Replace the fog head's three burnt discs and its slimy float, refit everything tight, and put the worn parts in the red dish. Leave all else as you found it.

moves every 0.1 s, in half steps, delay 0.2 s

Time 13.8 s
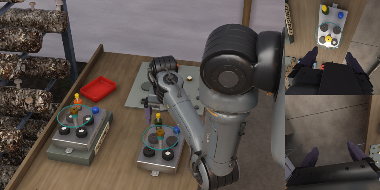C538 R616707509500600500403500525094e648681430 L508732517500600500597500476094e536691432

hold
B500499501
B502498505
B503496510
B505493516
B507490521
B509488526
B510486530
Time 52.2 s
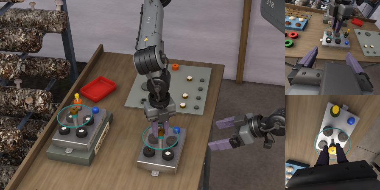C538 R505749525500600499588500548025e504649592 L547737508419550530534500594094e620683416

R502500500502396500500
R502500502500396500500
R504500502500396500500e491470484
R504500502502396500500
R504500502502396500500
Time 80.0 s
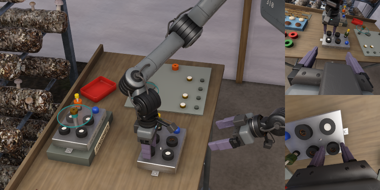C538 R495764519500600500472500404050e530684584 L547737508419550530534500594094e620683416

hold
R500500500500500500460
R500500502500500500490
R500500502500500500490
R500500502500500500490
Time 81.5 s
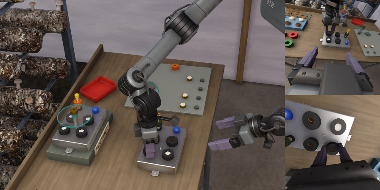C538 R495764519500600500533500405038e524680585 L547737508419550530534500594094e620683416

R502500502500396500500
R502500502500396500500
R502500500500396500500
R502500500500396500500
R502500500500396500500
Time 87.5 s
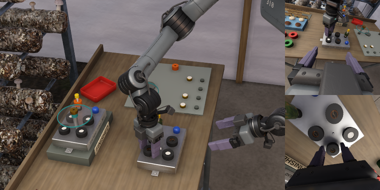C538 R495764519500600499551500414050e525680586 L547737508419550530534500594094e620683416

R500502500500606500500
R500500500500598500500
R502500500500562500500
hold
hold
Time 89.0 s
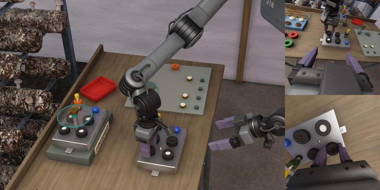C538 R495765519499600500457500410038e530685584 L547737508419550530534500594094e620683416

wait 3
R502500502500456500500
R502500502500412500500
R502500502500396500500
R502500502500394500500
R502500502500396500500
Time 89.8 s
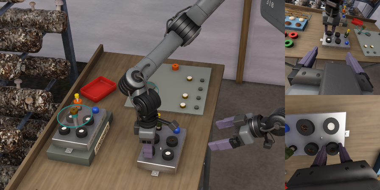C538 R495765519500600500507500400038e527682585 L547737508419550530534500594094e620683416

R502500502500396500500
R502500502500394500500
R502500502500396500500
R502500502500396500500e476472501
R502500502500396500500
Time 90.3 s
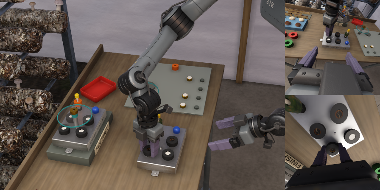C538 R495764519500600500587500451038e521676586 L547737508419550530534500594094e620683416

R502500502500396500500
R502500502500396500500
R502500502500396500500
R502500502500396500500
R502500502500396500500
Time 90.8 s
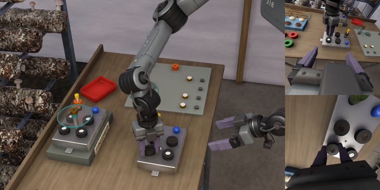C538 R495764519500600499589500546038e516669585 L547737508419550530534500594094e620683416

R502500502502396500500
R502502502502396500500
R502502502500396500500
R502502502500396500500
R502502502502396500500
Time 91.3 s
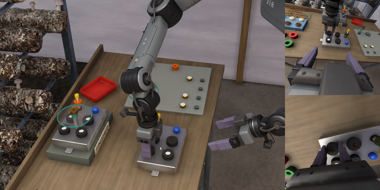C538 R495764519500600500511500599038e511663583 L547737508419550530534500594094e620683416

R502502502500396500500
R502502502500396500500e483468487
R502502502500396500500
R502502502500396500500
R502502502500396500500
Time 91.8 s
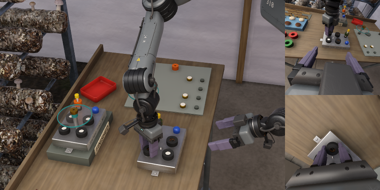C538 R495764519500600500423500564038e507655580 L547737508419550530534500594094e620683416

R502502502500398500500
R502502502500396500500
R502502502500396500500
R502502502500396500500
R502502502500396500500
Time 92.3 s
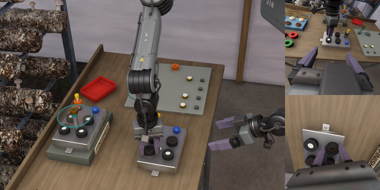C538 R495764519500600500404500471038e505647575 L547737508419550530534500594094e620683416

R502502502500396500500
R502502502500404500500
R502502502500440500500
hold
hold
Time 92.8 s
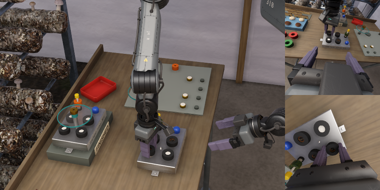C538 R495764519500600500458500409038e503640570 L547737508419550530534500594094e620683416

hold
R502488502500488500500
R504472504500478500500
R515456513500496500500
R528450526500518500500
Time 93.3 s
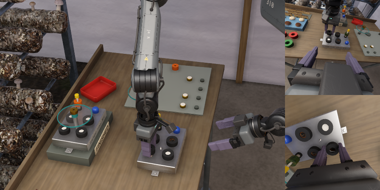C538 R495761520500600500468500405038e502637570 L547737508419550530534500594094e620683416

R547460549500528500500
R564474566500532500500
R569488576500532500500e499510586
R565496580500530500500e505520590
R559504587500530498500e512522595
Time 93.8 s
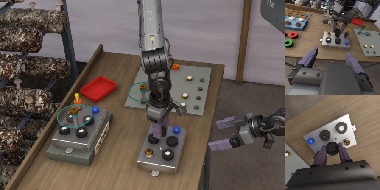C538 R509752534499600500446499416038e500632588 L547737508419550530534500594094e620683416

R551508591500530498500e520524599
R541510594502530500500e526522601
R532514598502530500500e538524608
R520516601500530500500e547514613
R508518604500530500500e550502605
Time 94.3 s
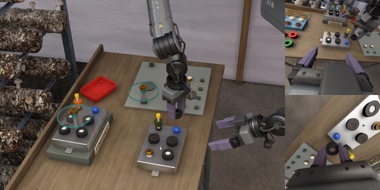C538 R521754559500600500424500435038e506638616 L547737508419550530534500594094e620683416

R498520602500530500500e558500601
R492522601500530500500e563500592
R486528601500530500500e556494575
R481532595500530500500
R484540577500530500500
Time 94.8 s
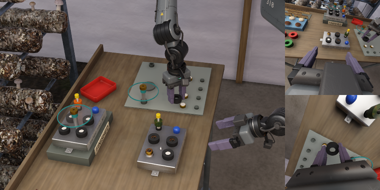C538 R521760588500600500409500459038e521638642 L547737508419550530534500594094e620683416

R487548557500528502500
R494544528500518502500
R498534508500506500500
R500524500
R500516498
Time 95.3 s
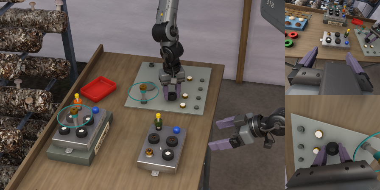C538 R518771601500600500402500478038e525641646 L547737508419550530534500594094e620683416

hold
hold
R500500500500500500514
hold
hold
hold
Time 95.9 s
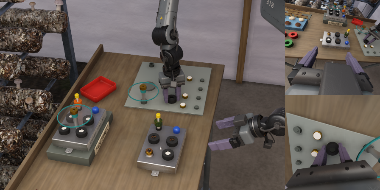C538 R518773601500600500402500478040e525642645 L547737508419550530534500594094e620683416

hold
hold
R500494500
R500488500
R500482500
R500474498500500500486
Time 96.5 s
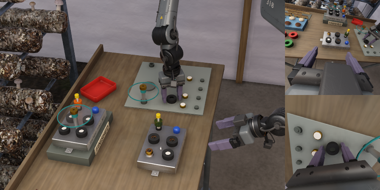C538 R518772600500600500402500478052e525642645 L547737508419550530534500594094e620683416

R501454490
R503436480
R509432455
R514438433e477486481
R515450415e458496458
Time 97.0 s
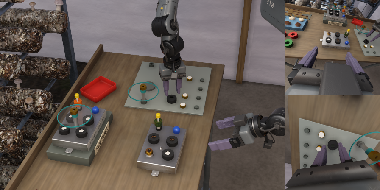C538 R519759595499600500402500478038e527636649 L547737508419550530534500594094e620683416

R515460407
R512472403
R506478399
R496484398
R486488401
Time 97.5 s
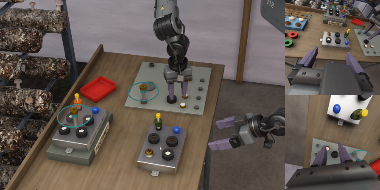C538 R523748570500600500402500478038e514638632 L547737508419550530534500594094e620683416

R476492403
R466496404e467506406
R457500408e473500409
R449504413
R441508417
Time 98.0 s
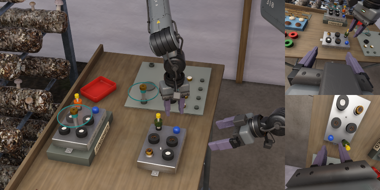C538 R515746544500600500402500478038e504641606 L547737508419550530534500594094e620683416

R435516424
R436528430
R440540437
R457552454
R474558473
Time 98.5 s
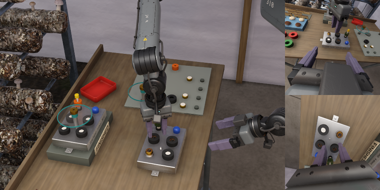C538 R498753523500600501402500478038e503644585 L547737508419550530534500594094e620683416

R487548491
R496532498
R498520502
R500512502
R500506500
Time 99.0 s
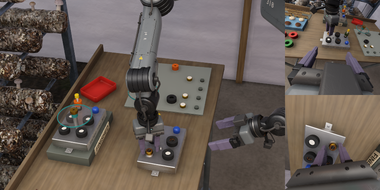C538 R495764519500600500402500478038e506651578 L547737508419550530534500594094e620683416

hold
hold
R500500500500500500462
hold
hold
hold
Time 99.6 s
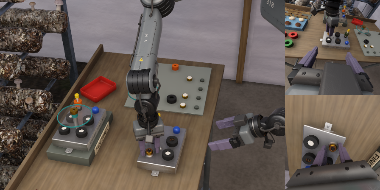C538 R495765519500600500402500478034e506651578 L547737508419550530534500594094e620683416

hold
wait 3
R502496500
R500488504500502500500
R489468519500510502500
R472450542500518506500
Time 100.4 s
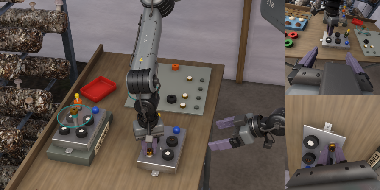C538 R495764519500600500402500478021e505651578 L547737508419550530534500594094e620683416

R456452569502520508500
R447466585502522508500
R443480591500522508500
R441488594500522508500
R441492596500522508500
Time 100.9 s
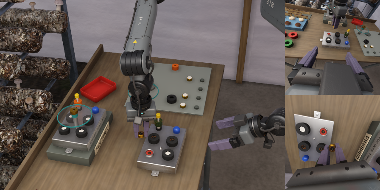C538 R485753535494600502400494495021e503643596 L547737508419550530534500594094e620683416

R441496596500522508500
R441498596500522508500
R441500596498520508500
R441502596498520508500
R441504596498522508500
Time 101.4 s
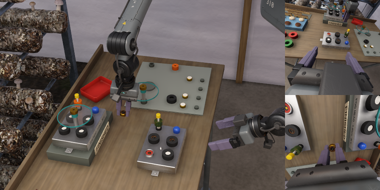C538 R468752561487599504402486516021e506640614 L547737508419550530534500594094e620683416

R443504593499522510500
R443506593499522510500
R441508594497520510500
R441510594496520508500e509500518
R441514594496522508500
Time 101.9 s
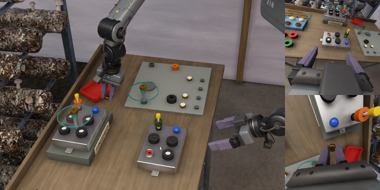C538 R452753588480598505409479536021e510640625 L547737508419550530534500594094e620683416

R443520587497522510500
R454534575497520510500
R465540556497518510500
R482532529498512506500
R494520506
